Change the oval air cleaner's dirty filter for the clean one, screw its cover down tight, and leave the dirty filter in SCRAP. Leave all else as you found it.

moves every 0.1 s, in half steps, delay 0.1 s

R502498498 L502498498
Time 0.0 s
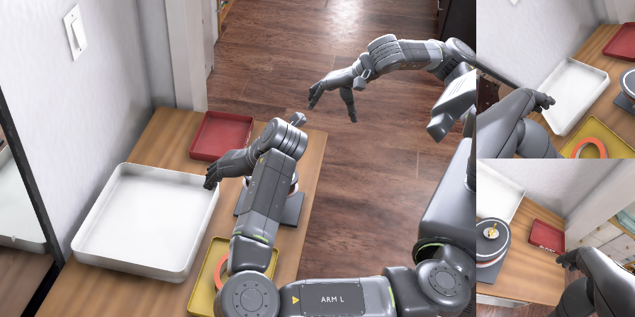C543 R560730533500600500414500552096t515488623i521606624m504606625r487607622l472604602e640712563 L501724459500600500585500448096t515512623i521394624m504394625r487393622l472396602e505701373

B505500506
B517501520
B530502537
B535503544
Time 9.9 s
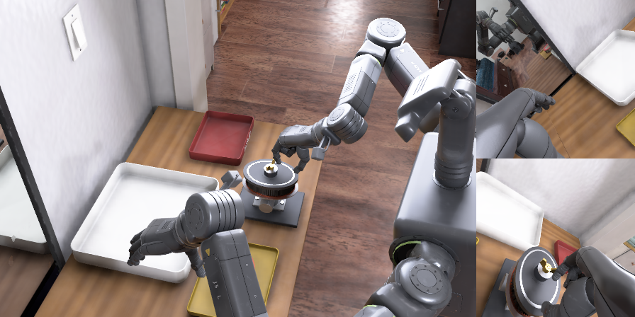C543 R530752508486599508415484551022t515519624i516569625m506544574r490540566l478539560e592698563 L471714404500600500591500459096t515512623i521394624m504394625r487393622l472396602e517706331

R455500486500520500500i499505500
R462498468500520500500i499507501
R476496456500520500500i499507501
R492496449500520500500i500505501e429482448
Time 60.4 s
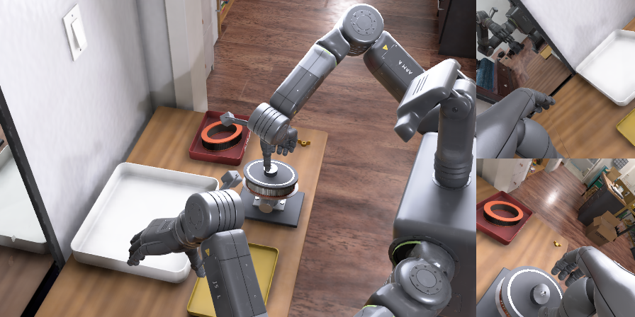C543 R521747509500600500530500595057t516509625i521581626m504581626r487576622l472581610e568671532 L471714404500600500591500459096t515512623i521394624m504394625r487393622l472396602e517705331

Rt500498500r500511500
Rt500501500l501503499
Ri500501500m500499499
Rt500496500i499505500m500487497r500494499l500501500
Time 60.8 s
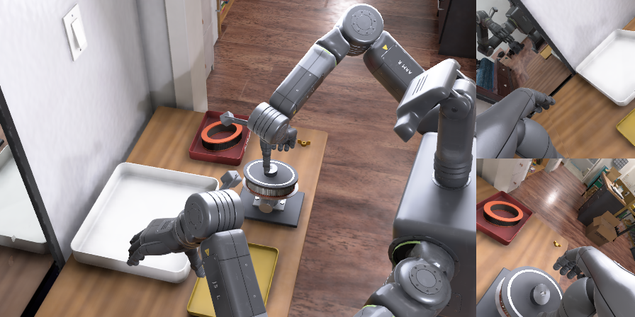C543 R521747509500600500530500595070t515504625i521589625m504589626r487589622l473590609e568671532 L470714404500600500591500459096t515512623i521394624m504394625r487393622l472396602e517705331

Rt500490500i496511500m501465480r501471490l502482502
Rt500486499i495513499m502460462r502453467l506456490
Rt500488498i496510498m502472459r502461452l506450464
Rr501484460l503471451
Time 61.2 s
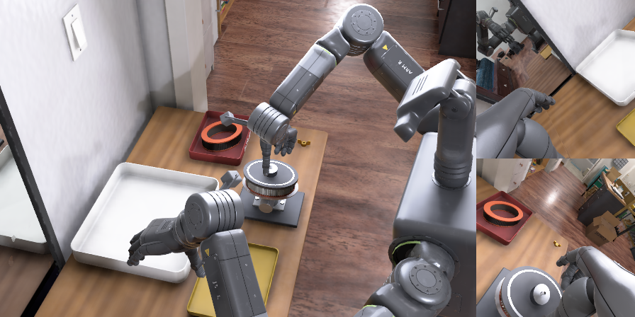C543 R521747509500600500530500595069t515492624i517603625m505549595r489548599l477556605e568671532 L470714404500600500591500459096t515512623i521394624m504394625r487393622l472396602e517705331

Rr501497481
Rm500499494l500502488
Rr500500498l501500498
Rr500500498l501500498
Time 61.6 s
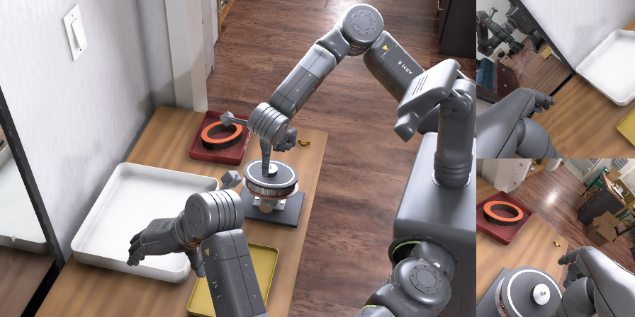C543 R521747509500600500530500595072t515488623i516606624m506543576r490540570l479538562e568671532 L470714404500600500591500459096t515512623i521394624m504394625r487393622l472396602e517705331

Rt500505501i499496501r500500496l500501497
R506492509t500512502i499487502r500500497l500501498e508490501
R512482522500498500500t500517501i500482501
R524476544500496500500t500514501i500486501
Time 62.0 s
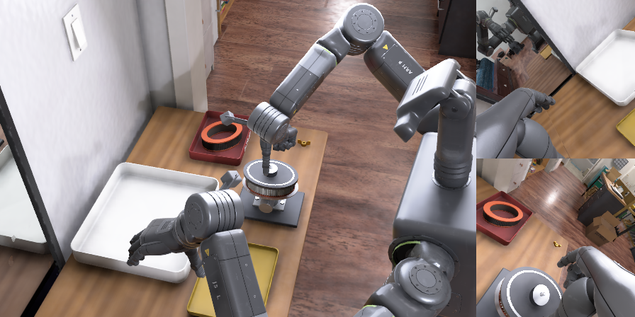C543 R521746510500600500530500595059t515496624i515596625m506543575r490540566l479539559e569670532 L470714404500600500591500459096t515512623i521394624m504394625r487393622l472396602e517705331

R535478567500494500500t500511500i500488500
R542494586500492500500t500512500i500488500
R547512597500490500500t500503500i500499500
R547534597500488500500t500509499i500494499m500500498r500500499l500500499e567520565
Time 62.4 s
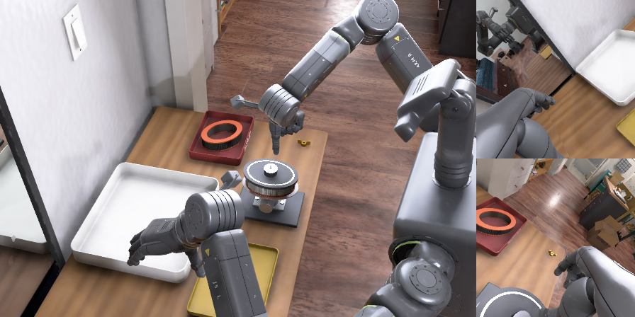C543 R527744523500600500526500597034t515512625i515579625m506543575r490540566l479539559e578668540 L471714404500600500591500459096t515512623i521394624m504394625r487393622l472396602e517705331

R546548595500490500500t500501500i500496500m500500499r500501500l500500501
R543560590500490500500t500503500r500501500l500500501
R543568588500490500500t500502500i500497500r500500501e558560562
R540572584502488500500t501512498i501489498m500500498r500500498l500500498e558576562
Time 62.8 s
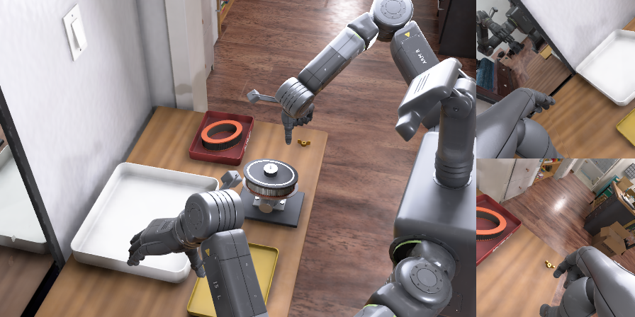C543 R535754541500600499519501598029t515515624i515576625m506543574r490541566l479539560e591674553 L470714404500600500591500459096t515512623i521394624m504394625r487393622l472396602e518705331

R540576582502490500500t500502500i500499500m500500501r500499500l501500500e565590563
R539576580500490502500i500503500e567598555
R539576580500490502500i499505501r500500501l500500501e572594548
R539570576500490502500e573586533
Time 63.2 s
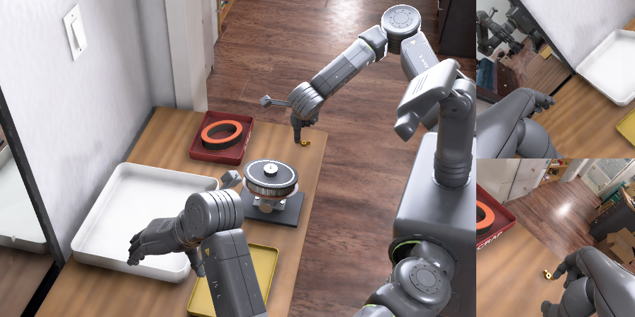C543 R542768556500600499512500599025t515519624i515574625m506543574r490540566l479539560e603690564 L470714404500600500591500459096t515512623i521394624m504394625r487393622l472396602e517706331

R536564571502492500500e563568523
R527548558502494500500e552546515
R520532541502494502500e534530506
R510516523e523520504
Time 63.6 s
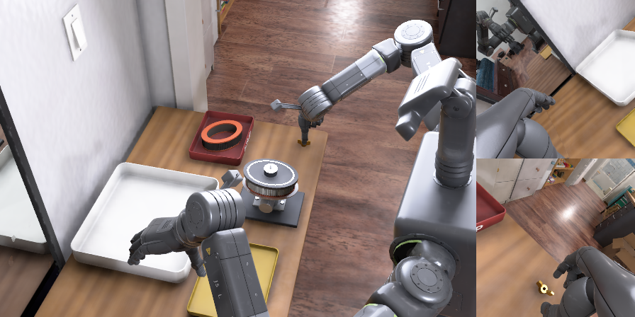C543 R548780569500600500506500600026t515518624i515575625m506543574r490540566l478539560e615703570 L471714405500600500591500459096t515512623i521394624m504394625r487393622l472396602e518705331

R506504509
R504500501500500500500
hold
hold
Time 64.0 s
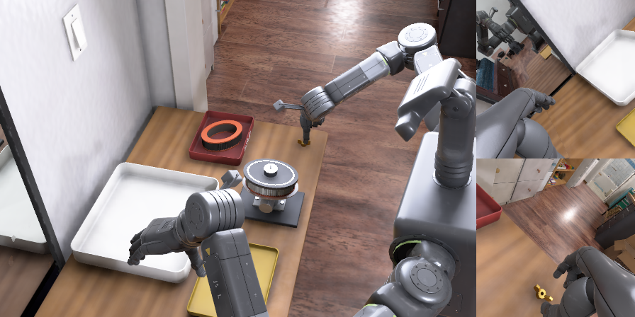C543 R549781571500600500505500600026t515518624i515575625m506543574r490540566l478539560e618706570 L471714405500600500591500459096t515512623i521394624m504394625r487393622l472396602e518705331

hold
hold
R499498496
hold
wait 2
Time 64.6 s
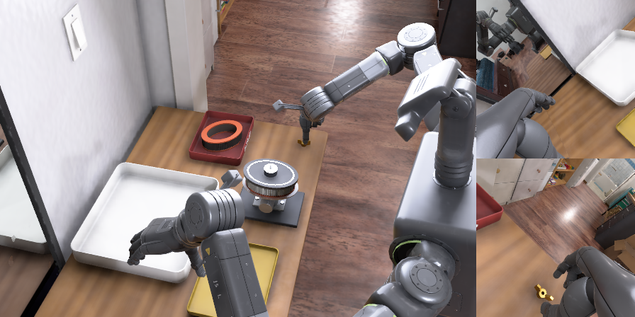C543 R549781571500600500505500600026t515518624i515575625m506543574r490540566l478539560e618706570 L471714405500600500591500459096t515512623i521394624m504394625r487393622l472396602e518705331

R502504498t500502500i500499500
R504512497500498500500t500506500i500495500
R504520497500496500500t500506500
R502522498500496500500t500505500i500495500
R502522498500496500500t500504500i500495500
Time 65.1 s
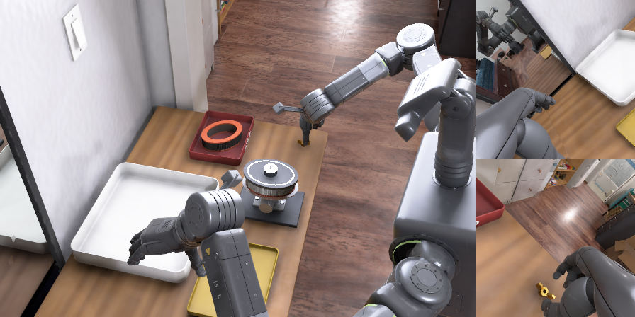C543 R549783571500600500504500600020t515523624i515572626m506543574r490540566l478539560e617706570 L471714405500600500591500459096t515512623i521394624m504394625r487393622l472396602e518705331

R502522500500496500500t500504500i500495500
R502518500500496500500t500504500i500494500
R500514500500496500500t500504500i500494500
Rt500505500i500494500
